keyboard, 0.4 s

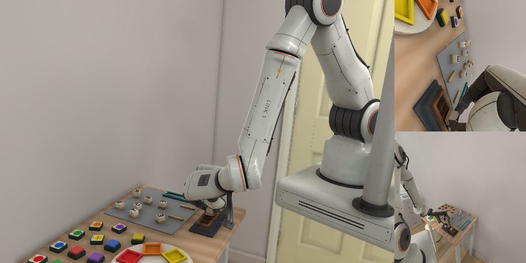R 65 467 930, 28 70 65, -92 0 39, 6, tips 22 47 176, 22 85 178, 10 64 89, -15 61 79, -32 59 72. Base. Camera 1326, 1 24 97, 100 -6 0

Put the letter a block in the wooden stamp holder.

> a1 f8 w1 x6
